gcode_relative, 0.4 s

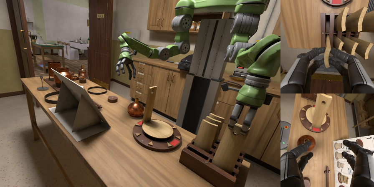R 542 -249 273, 32 53 -78, 93 0 38, 83, tips 18 -50 147, 18 50 147, -18 50 147, -18 -50 147. L 582 370 240, 6 0 -100, -100 0 -6, 4, tips 18 10 145, 18 -10 146, -18 -10 146, -18 10 146. Base. Camera 1134 391 484, -71 -61 -35, -68 72 11

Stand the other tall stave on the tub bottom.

T2 G91 G1 X0.2 Y-1.7 Z50.8 A0.1 B0.0 C0.6 S0.0
